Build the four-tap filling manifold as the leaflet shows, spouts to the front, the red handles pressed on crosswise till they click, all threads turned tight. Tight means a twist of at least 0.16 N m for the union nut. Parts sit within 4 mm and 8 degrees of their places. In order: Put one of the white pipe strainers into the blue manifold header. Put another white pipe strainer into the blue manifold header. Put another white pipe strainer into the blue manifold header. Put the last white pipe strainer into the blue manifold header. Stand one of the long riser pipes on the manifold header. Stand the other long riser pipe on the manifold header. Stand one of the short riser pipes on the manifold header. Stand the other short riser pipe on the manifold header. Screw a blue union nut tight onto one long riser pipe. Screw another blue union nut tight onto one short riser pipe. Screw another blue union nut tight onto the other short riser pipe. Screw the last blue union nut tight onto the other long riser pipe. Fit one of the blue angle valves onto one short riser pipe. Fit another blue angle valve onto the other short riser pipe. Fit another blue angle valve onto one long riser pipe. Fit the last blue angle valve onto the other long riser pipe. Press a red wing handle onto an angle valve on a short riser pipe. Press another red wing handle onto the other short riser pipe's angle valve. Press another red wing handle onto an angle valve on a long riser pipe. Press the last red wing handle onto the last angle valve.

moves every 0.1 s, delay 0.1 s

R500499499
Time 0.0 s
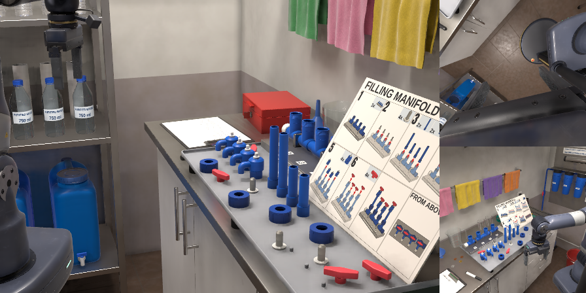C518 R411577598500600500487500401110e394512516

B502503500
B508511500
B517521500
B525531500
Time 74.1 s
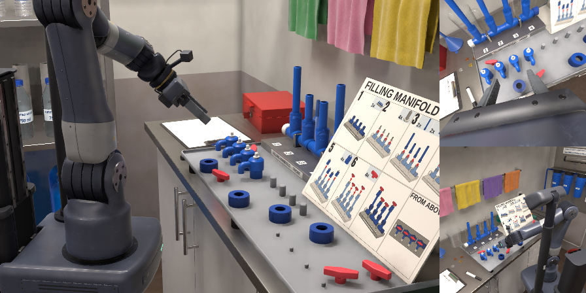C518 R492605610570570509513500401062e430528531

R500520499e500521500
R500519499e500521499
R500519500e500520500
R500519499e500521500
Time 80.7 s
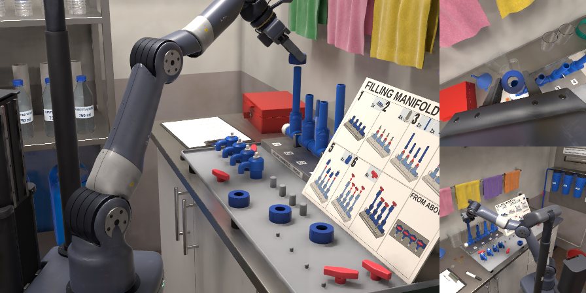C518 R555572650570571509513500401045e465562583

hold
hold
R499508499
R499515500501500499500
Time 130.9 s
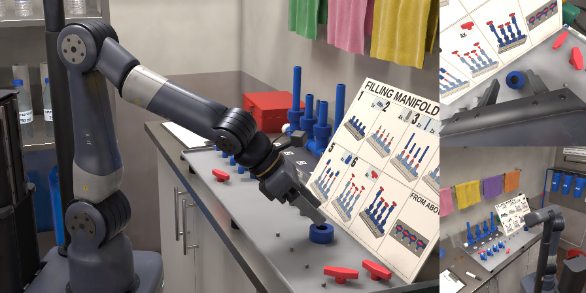C518 R549626514571571498496500400062e438548544

R508524500
R504516500
R501508500
hold
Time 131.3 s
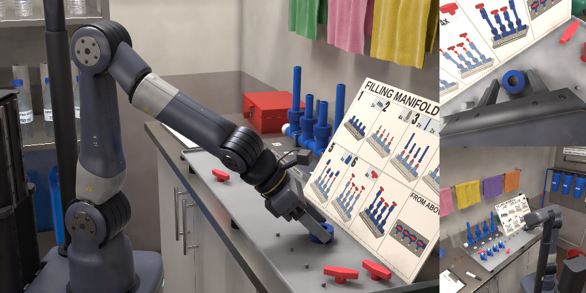C518 R552634514571571498496500400062e443548542

hold
R500499499
R500499499499501500460
R500500499500501500460
R499500500500500500460
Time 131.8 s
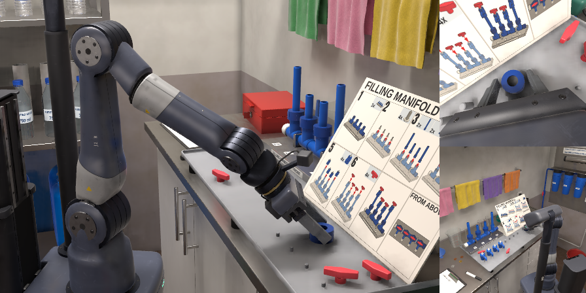C518 R552634514571571497496500400051e443548542

R499500500500500500460
R500499500500500500490
R500499500500500500490
R500498500500500500490
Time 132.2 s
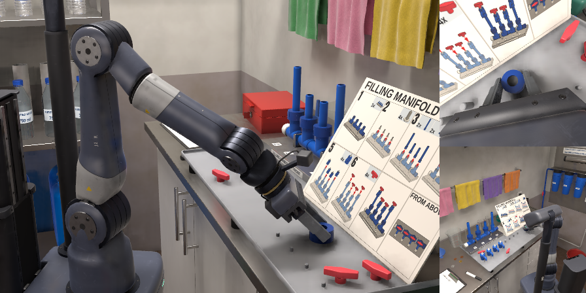C518 R552634514570571497496500400045e443548542

R500491500
R500482502
R502471513501499500500
R505464525501498500500
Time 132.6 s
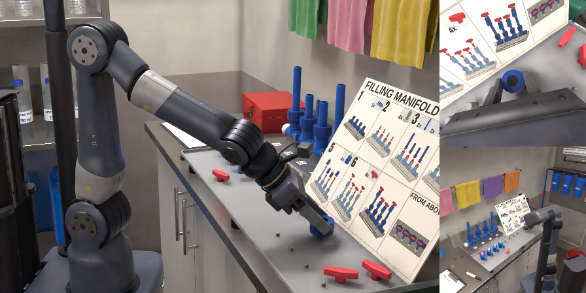C518 R552627516570571498496500400045e440548543

R507461533500498500500
R507463535500498500500
R507464535500497500500
R507463536
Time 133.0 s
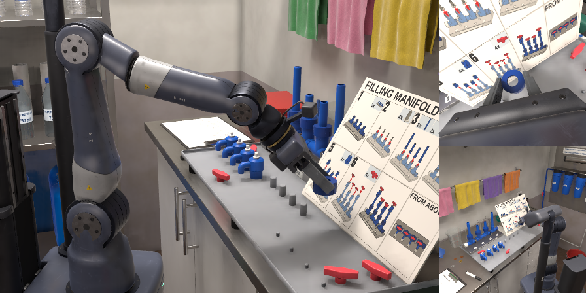C518 R555610531570571499499500400045e434547545

R507463537500498499500
R507464536500497499500
R506464535
R507464536501498500500
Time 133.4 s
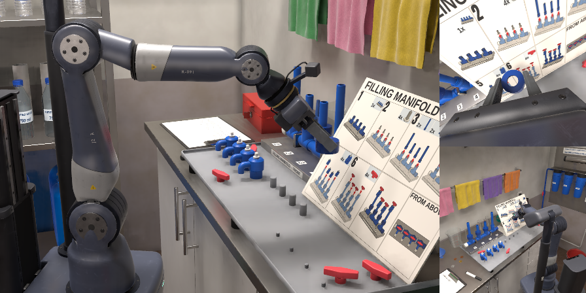C518 R558595547571571501502499400045e433547545

R508464538501498500500
R508467537500498500500
R508468538
R510470540
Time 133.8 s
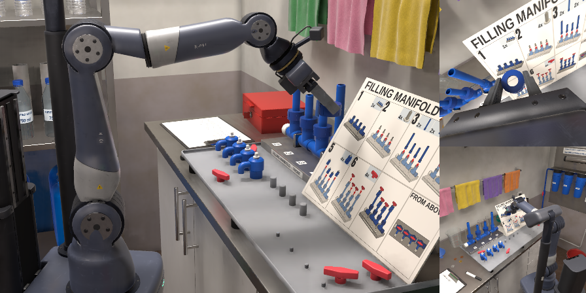C518 R562580563571571502504499400045e438548546

R512474542
R514479543
R515486544
R516494542
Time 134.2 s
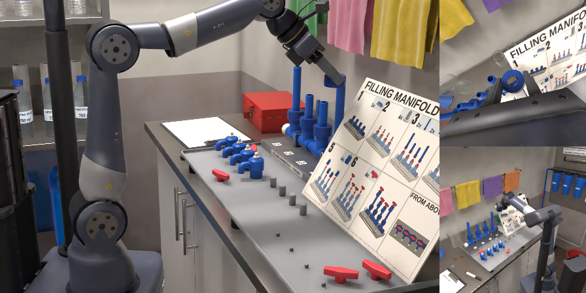C518 R568571582570571502504499400045e450549551

R514501534
R510505523
R504504511
hold
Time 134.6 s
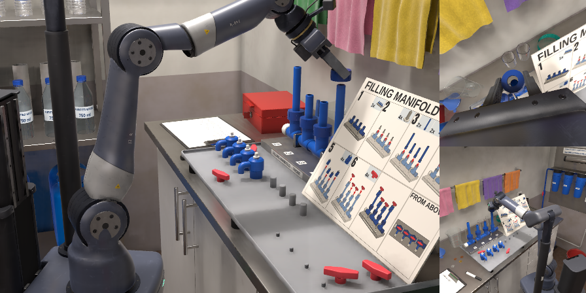C518 R573572593571571502504500400045e458551556

R499499499
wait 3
R499499498
R499499497
hold
